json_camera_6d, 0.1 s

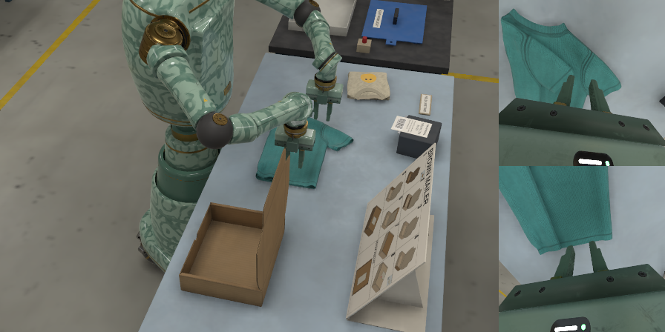R 134 -10 1960, 2 75 66, 97 16 -21, 28. L 237 -163 2133, 0 75 66, 97 16 -19, 29. Base. Camera 1366, -1 -75 -66
{"right": {"position": [0.134, -0.010, 1.960], "rotation": [0.260, -0.642, 0.721, 0.965, 0.160, -0.206], "gripper": 0.028}, "left": {"position": [0.237, -0.163, 2.133], "rotation": [0.246, -0.640, 0.728, 0.969, 0.160, -0.187], "gripper": 0.029}, "base": [0.000, 0.000, 0.000]}

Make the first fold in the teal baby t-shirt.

{"right": {"position": [0.151, -0.003, 1.961], "rotation": [0.260, -0.642, 0.721, 0.965, 0.157, -0.209], "gripper": 0.028}, "left": {"position": [0.259, -0.149, 2.128], "rotation": [0.254, -0.636, 0.729, 0.967, 0.160, -0.197], "gripper": 0.029}, "base": [0.000, 0.000, 0.000]}
